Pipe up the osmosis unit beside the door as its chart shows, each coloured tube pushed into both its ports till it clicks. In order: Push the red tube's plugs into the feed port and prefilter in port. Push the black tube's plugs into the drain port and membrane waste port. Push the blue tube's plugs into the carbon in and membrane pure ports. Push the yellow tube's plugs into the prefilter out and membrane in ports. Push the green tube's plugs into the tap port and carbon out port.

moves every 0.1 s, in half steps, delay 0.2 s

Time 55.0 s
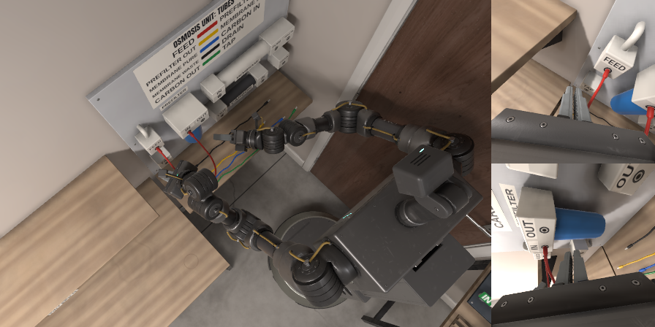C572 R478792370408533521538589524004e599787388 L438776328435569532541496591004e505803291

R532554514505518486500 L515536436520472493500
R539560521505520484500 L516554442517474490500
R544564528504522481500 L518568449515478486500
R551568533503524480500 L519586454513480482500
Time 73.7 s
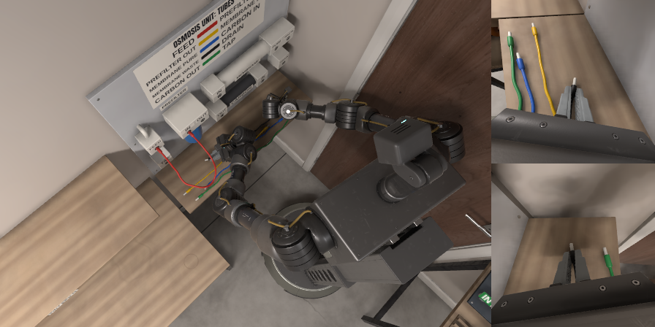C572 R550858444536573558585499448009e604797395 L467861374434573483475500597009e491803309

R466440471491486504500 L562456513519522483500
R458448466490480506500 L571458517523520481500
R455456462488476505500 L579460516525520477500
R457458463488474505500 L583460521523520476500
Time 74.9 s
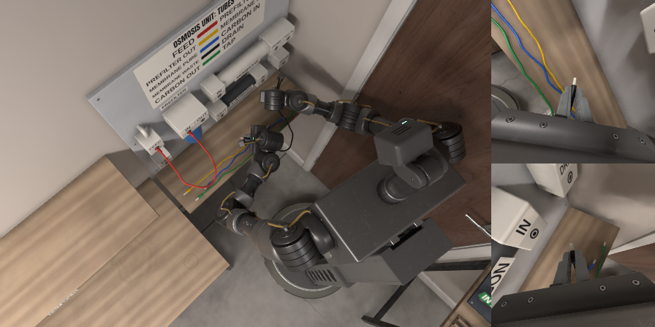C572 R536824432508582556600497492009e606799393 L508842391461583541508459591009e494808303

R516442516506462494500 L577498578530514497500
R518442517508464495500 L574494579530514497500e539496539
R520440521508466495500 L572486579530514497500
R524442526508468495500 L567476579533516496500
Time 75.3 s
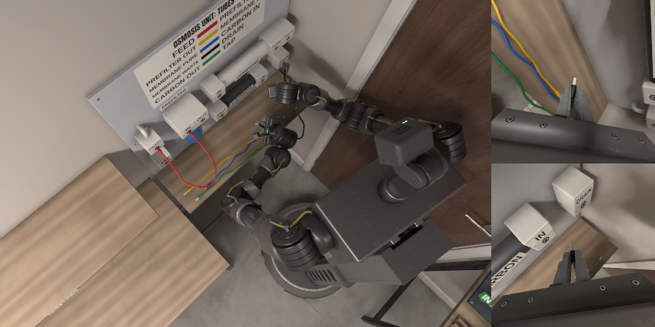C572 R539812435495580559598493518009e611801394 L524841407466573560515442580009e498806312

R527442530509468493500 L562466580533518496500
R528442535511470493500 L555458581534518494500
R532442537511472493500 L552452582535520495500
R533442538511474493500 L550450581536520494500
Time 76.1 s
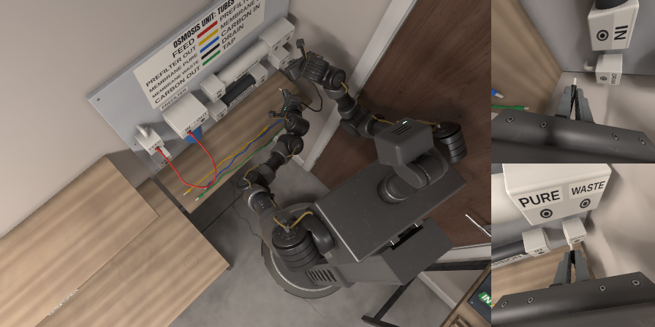C572 R550788448475574563581480556009e611803391 L548827440489539591524412541009e512802326

R503468534506486497500 L513472556518512492500
R494480529504492498500 L498484543512508495500
R489488523503496499500 L489492531505504499500
R489496514 L487496518
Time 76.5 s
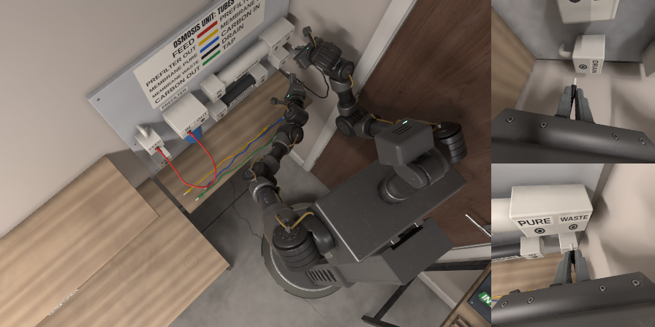C572 R553780455468571563571475565009e606801391 L555820453502523597523405522009e517798333

R492498509 L489498510
R495500504 L494500503500500500500
hold
L500500500
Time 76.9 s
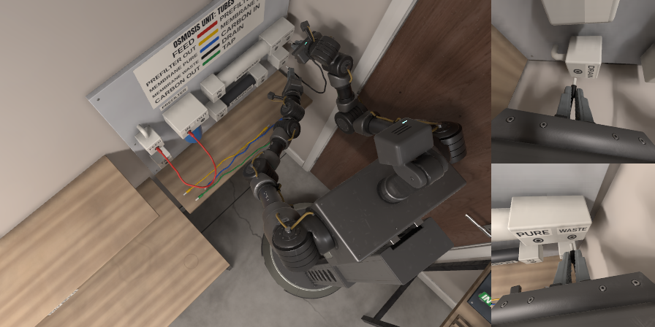C572 R551778459467570563570474566009e605799393 L553819458504521598522405519009e518796335

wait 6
R501498498
hold
hold
R501500498
hold
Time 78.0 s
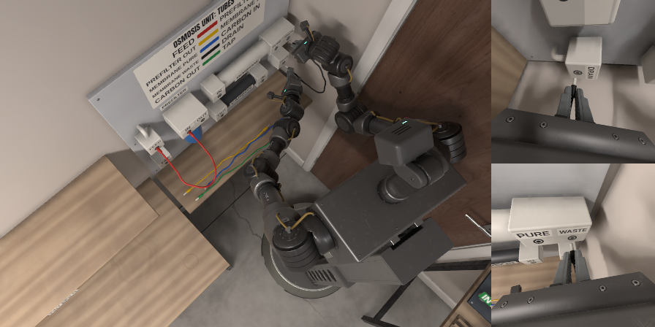C572 R551778459467570563570474566009e605799393 L552819458504521598522404519009e518796335

hold
L498498503
L497496505
L495494509
L492496509
L491498511
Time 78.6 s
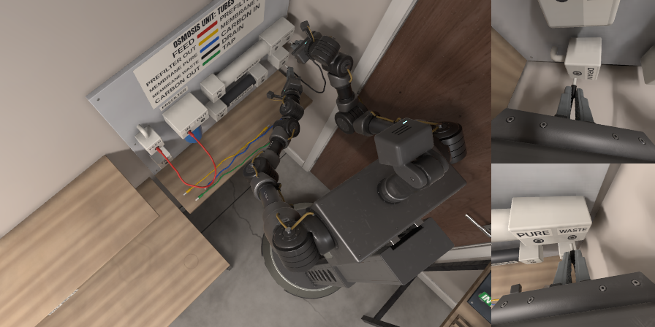C572 R551778459467570563570474566009e605799393 L552819459504521598522404519009e518795336

L492498509
L492498509
L490500508498500499500
L491500507
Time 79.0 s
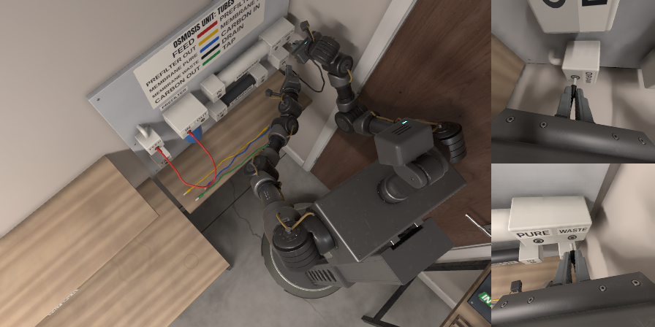C572 R551778459467570563570474566009e605799393 L550818461504521598522404519009e518794337

L492500505
L492500505
hold
hold
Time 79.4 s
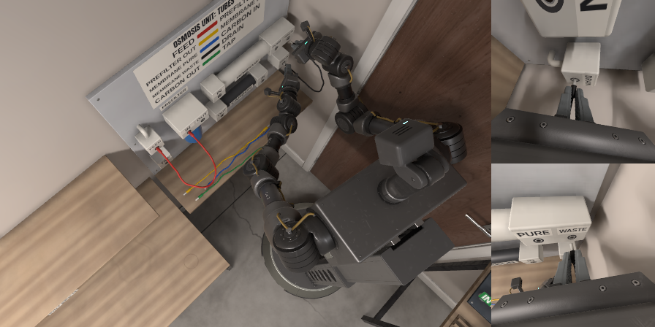C572 R551778459467570563570474566009e605799393 L550818462505521598522405520009e518793338

L488500509
L480502514500496500500
L471502518500494500500
L467504520500492500500
L465504516500492500500
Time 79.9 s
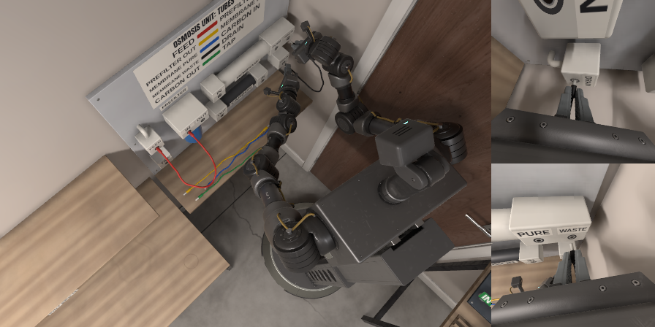C572 R551778458467570563570474566009e605799393 L549818462505521598522404520009e518793338

L460506521500490500500
L457506521
hold
hold
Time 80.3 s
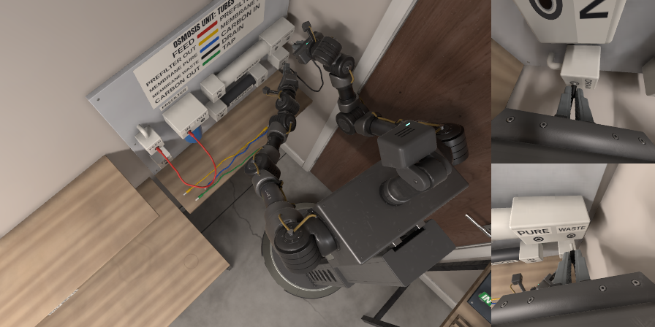C572 R552777458467570563570474566009e606799393 L548818463505522598521404520009e519792339

R489506507 L457506521
L458506520
R494504506
R494504506 L460506516
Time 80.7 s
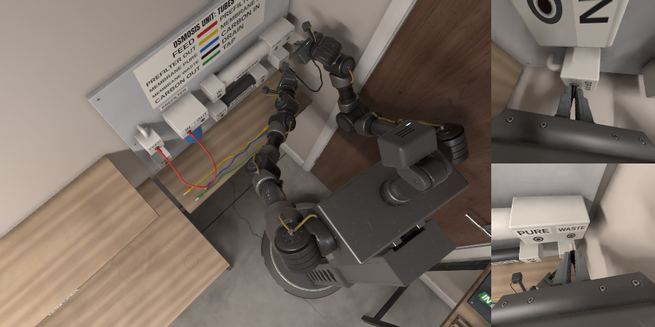C572 R552778458467570563570474566009e605799393 L548818464504521598521404520009e519792339

hold
hold
hold
R491506507 L471504513499492502500
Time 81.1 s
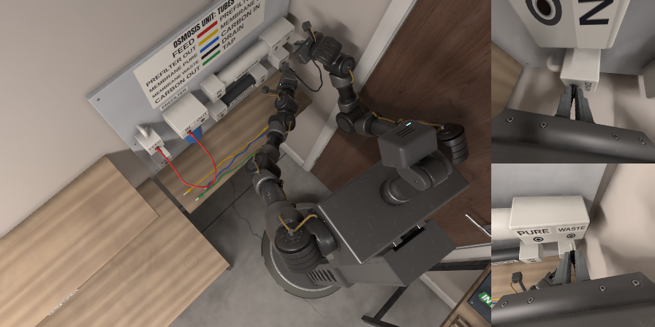C572 R552777458467570563570474566009e605799393 L548818464504521598521404520009e519792339

R490504508 L482502508500494500500
R490504513 L488502505500496500500
R491502511500498500500 L495502501502498501513
R495502509 L498500499502500501500
R495500509 L502500497
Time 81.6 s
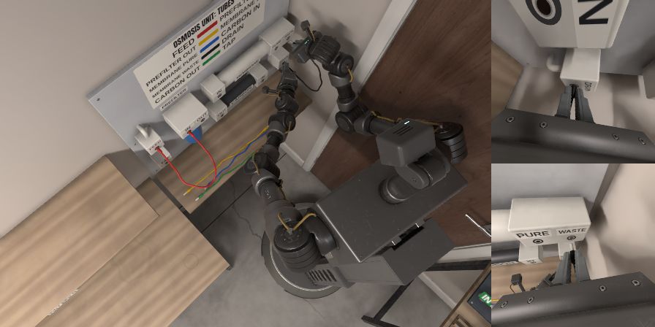C572 R551778459467570563570474566009e605798394 L548818464504522598521404520009e518792339

R494500510 L505500496500500500500
R495498509e490492501 L505500499
R495498509e492492502
R492498509
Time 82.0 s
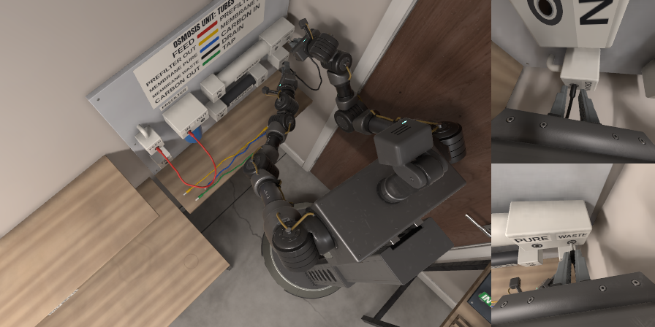C572 R550778461466570563569474567009e605798394 L548818463504521598521404520022e518793339

R490500508 L498500499
R491500507
hold
hold
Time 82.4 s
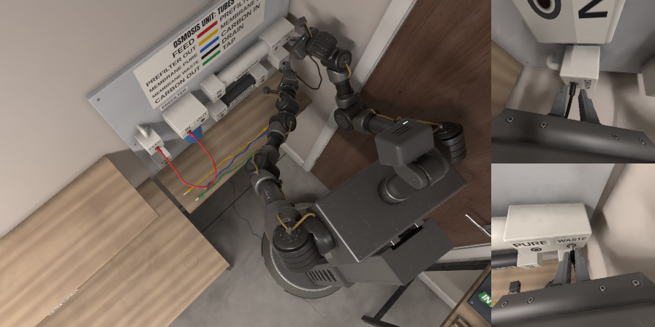C572 R549778463466570562570474567009e604796395 L548818463504521598522404520022e519792339

R495500504
hold
hold
hold
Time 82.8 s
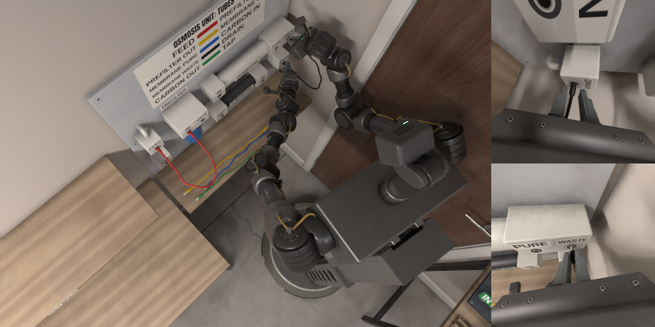C572 R548778463466570563570474567009e604796395 L548818463504521598522404520022e519792339

hold
L497502501
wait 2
R492502505
R488502512
R484502516
R484502516502498504500
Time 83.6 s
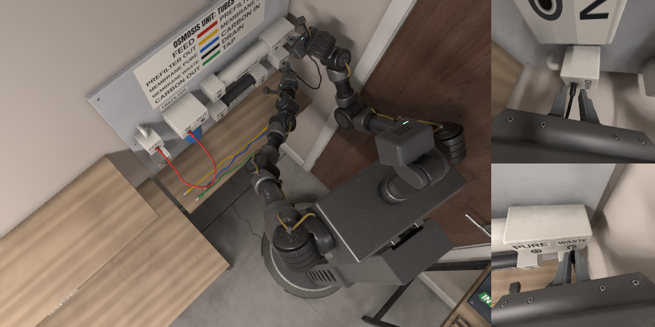C572 R548778463466570563570474567009e604796396 L548818463504521598522404520022e519792339

R483502518
R482504519 L494504506
R482504519
hold
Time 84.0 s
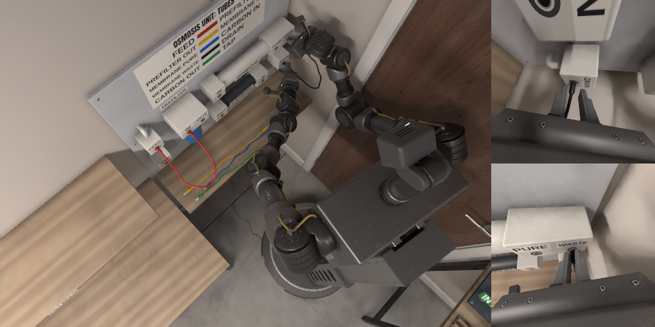C572 R547778464466570562569474567009e604795397 L549818463504521598522404519022e519792339

R484504516
R483504518
hold
R482504519
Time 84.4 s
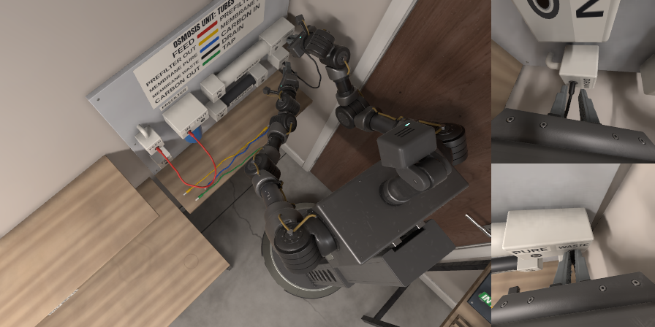C572 R547778465466570563570474567009e604794397 L549817463504521598522404519022e519792339

hold
hold
R487504513
R494502506502498501500
R499502502e492504490
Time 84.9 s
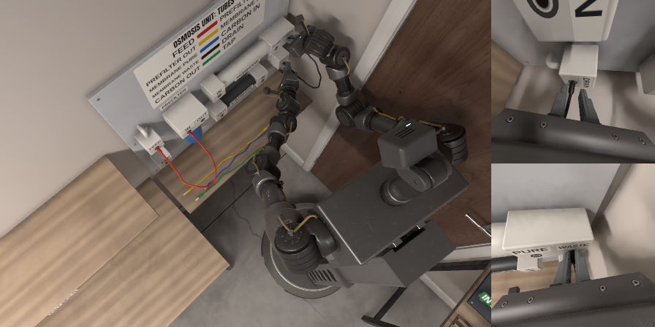C572 R547778465466570562570474567009e604794398 L549817463504521598522404519022e519792339

R502502497500500500513
hold
hold
hold
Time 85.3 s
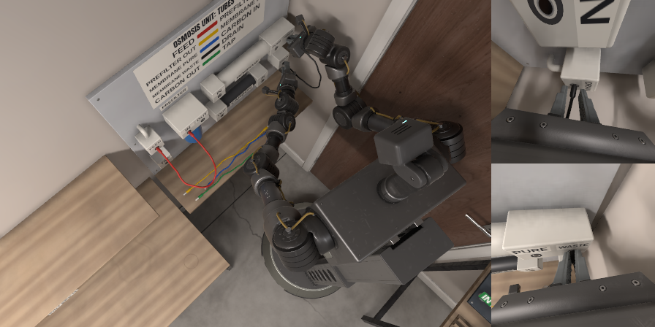C572 R547778465466570562570474567016e603795396 L548818464504521598521404520022e518792339

R501498498500500500504 L501498498500500500504
R500494496 L500498493
R502488492 L497498485
R504478486 L498496468
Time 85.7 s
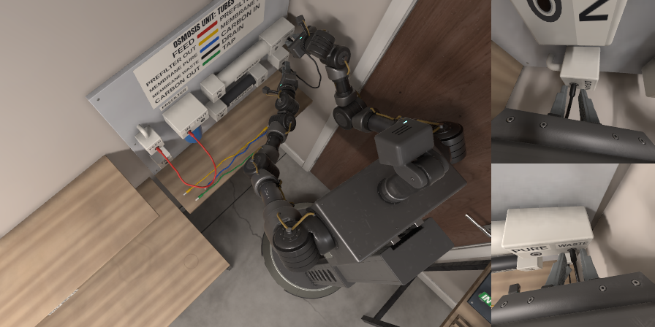C572 R547778464466570562570474567026e603795396 L548818463504521598522404520023e518792339

R502472478 L496494456499498502500
R496476467496504502500 L485498443498496503500
R492488458494508503500 L474508434495492504500
R484508449490514506500 L459522432494486506500
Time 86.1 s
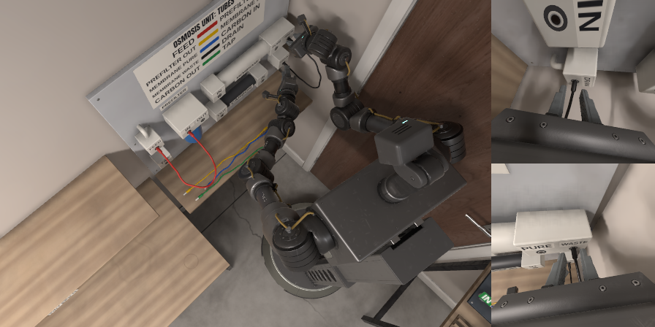C572 R548774461466570562570474567026e600794394 L547817457503522598522405521026e514795335

R476528442487518506497 L447536432492482509500
R472542437486520508500 L436544435491478511500
R469550435485522510500 L434548435488476512500
R467554434484522511500 L432550434487474511500
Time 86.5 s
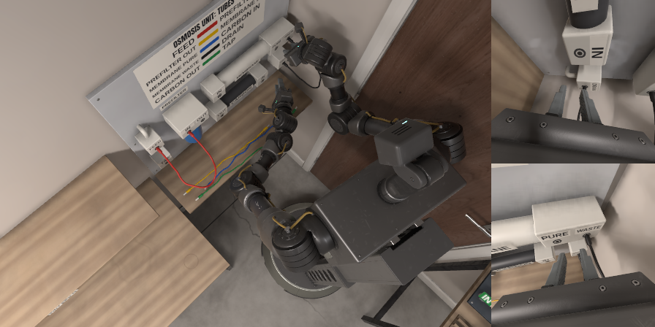C572 R544776451469574560577482561024e598795391 L538822443493526596525407527026e506801325

R467554434484524511500 L432550434487474511500
R469556438487524511500 L430550433485474510500
R474558445489526510500 L430548433483476509500
R482562459492530509500 L429544431480478507500e476506470
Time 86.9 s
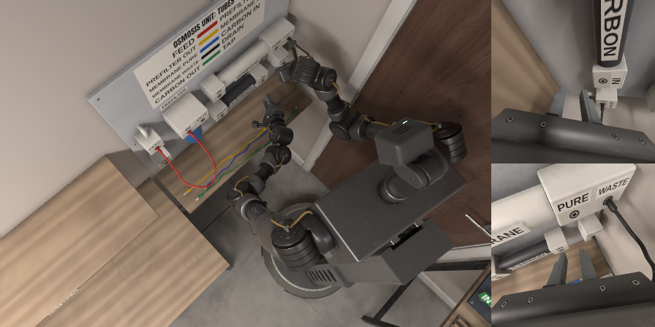C572 R538787437473577557587494549023e600800387 L525832430474533591525412540026e503806316

R488564472494532506500 L430538429477478507500e471502471
R496570486496534502500 L430534426472480504500
R501572494500536500500 L430532426470482503500
R504574500501538498500 L430528426468484502500
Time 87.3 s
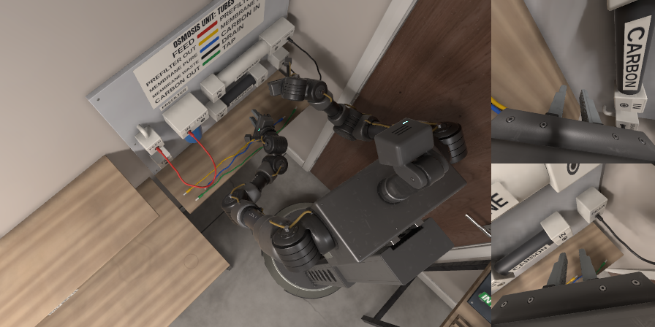C572 R534800430482579559596500529023e604802387 L511841415459544580523420556026e498807310

R506576501501540498500 L431528424467484501500
R509574501501540498500 L431528424468484500500
R509574501501538498500 L432528425468484500500
R511572502501536498500 L434526426468484502500
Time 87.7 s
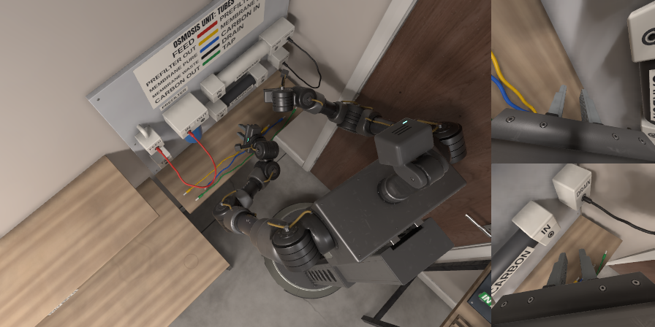C572 R535815430499578562600499503023e607800392 L497847400451560563516435574026e491807303

R512568503501534498500 L438524428467486504500
R516562505503530499500 L443522432466486506500
R519560507503528499500 L448520435465486507500
R522558510504526500500 L450516438466486510500
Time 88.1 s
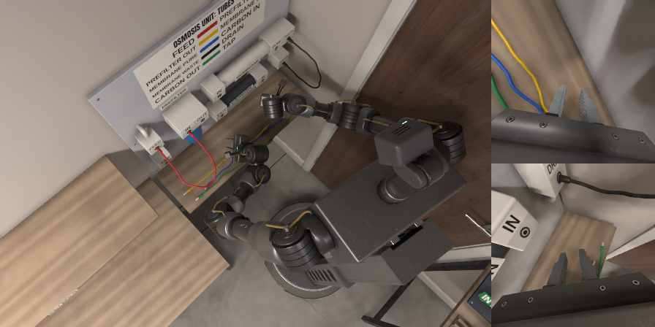C572 R538829430516577561597498478023e605798393 L484852385444571543509453588026e484805297

R522556510504524500500 L452516439465486512500
R522554510504524500500 L450516438463484511500
R521554508504524500500 L452516439464484509500
R519548507504522500500 L458516445469486505500
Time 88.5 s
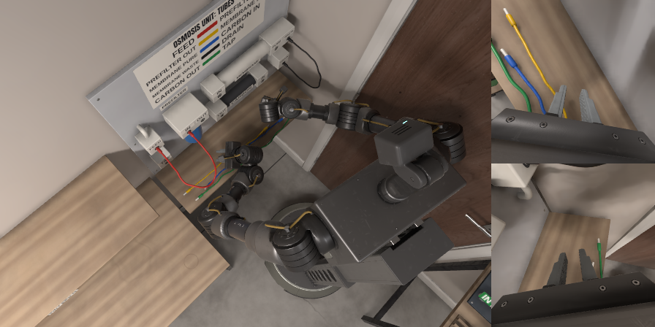C572 R542841432527575560592498460023e604798393 L474855373436574520502476597026e479801297

R515540506504518500500 L465512454475488504500
R510528503503512499500 L475508467480492502500
R508518502503508499500 L486504480487494502500
R504510500 L494502490
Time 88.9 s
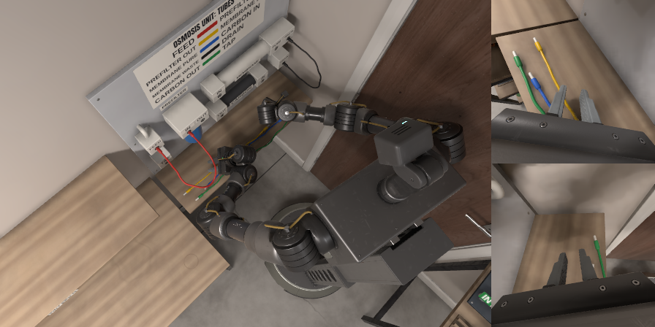C572 R545850434536573558585500447023e602797392 L465858363432574499494496600026e478800296

hold
L500500500499500502500
hold
L500500500500500500500
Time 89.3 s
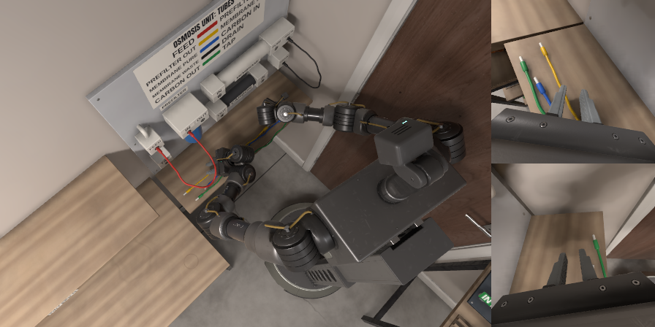C572 R546852434537573558584500445023e601797392 L464859361432573495492500600026e478800296

hold
B499500501
B490500509
B476500523
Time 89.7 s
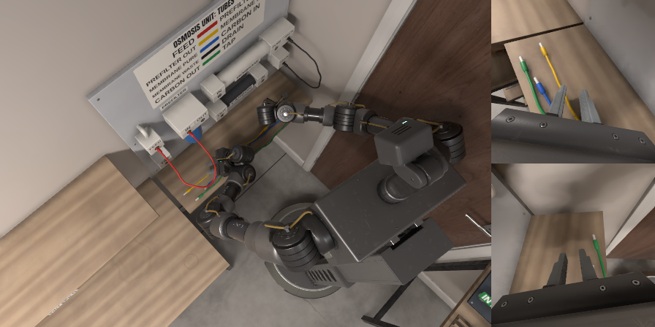C572 R546852434537573557584500446023e601797392 L464859361432573495492500600026e478800296

R503494495 L503496495 B464499539
R503490488 L504492486 B462498545
B470498537
B486499520
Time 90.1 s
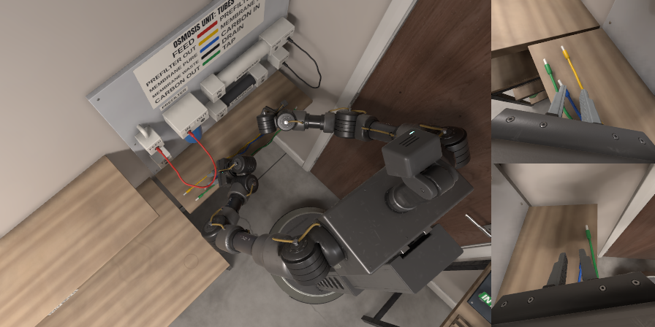C572 R544853422534573559587500451023e601797384 L466859344432573490486500599026e483800284

L495508516
R496514519
R500506510
hold
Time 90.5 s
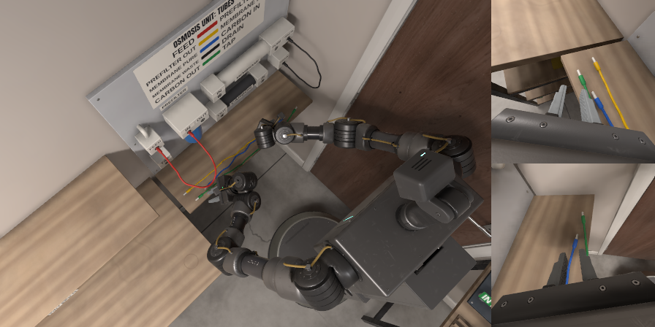C572 R539852413530573562590500456023e599797377 L467859331433573487481500598026e488800268

hold
hold
hold
L498502506
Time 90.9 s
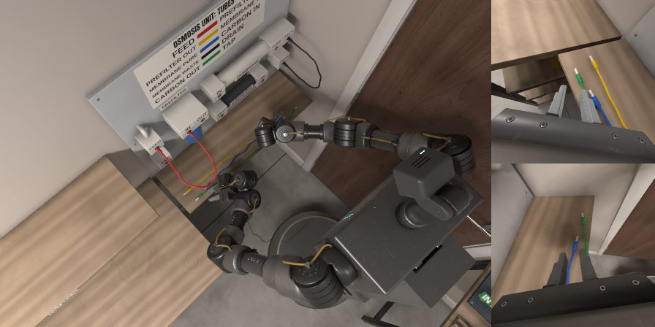C572 R541851413531573561589500455023e599797378 L467858331433573487481499598026e488800269

hold
hold
R502498497 L503496500500498500500 B500500500
R500504500500502500500 L505494506500496500500
